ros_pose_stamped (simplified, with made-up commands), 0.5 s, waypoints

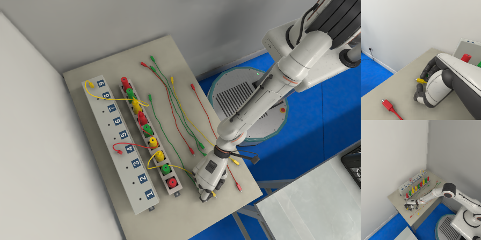R 678 383 4, 1 47 -88, 95 26 15, 8, tips 25 46 155, 25 88 157, 9 62 105, -14 57 94, -30 55 85. Base. Camera 849 273 891, -20 -25 -95, -89 45 7
pose: {position: {x: 0.6781, y: 0.3832, z: 0.0039}, orientation: {x: -0.575, y: -0.781, z: -0.198, w: 0.142}}
gripper: {position: 0.0080}
thumb: {thumb_x: 0.0246, thumb_y: 0.0458, thumb_z: 0.1548}
index: {index_x: 0.0248, index_y: 0.0879, index_z: 0.1565}
middle: {middle_x: 0.0092, middle_y: 0.0623, middle_z: 0.1049}
ring: {ring_x: -0.0143, ring_y: 0.0570, ring_z: 0.0941}
little: {little_x: -0.0301, little_y: 0.0552, little_z: 0.0847}
base: {forward: 0.0000, left: 0.0000, turn_left: 0.000}

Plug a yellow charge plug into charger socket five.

pose: {position: {x: 0.6730, y: 0.3784, z: -0.0017}, orientation: {x: -0.586, y: -0.776, z: -0.149, w: 0.177}}
gripper: {position: 0.0086}
thumb: {thumb_x: 0.0238, thumb_y: 0.0459, thumb_z: 0.1548}
index: {index_x: 0.0246, index_y: 0.0874, index_z: 0.1571}
middle: {middle_x: 0.0092, middle_y: 0.0624, middle_z: 0.1051}
ring: {ring_x: -0.0140, ring_y: 0.0568, ring_z: 0.0938}
little: {little_x: -0.0296, little_y: 0.0553, little_z: 0.0840}
base: {forward: 0.0003, left: 0.0004, turn_left: 0.000}
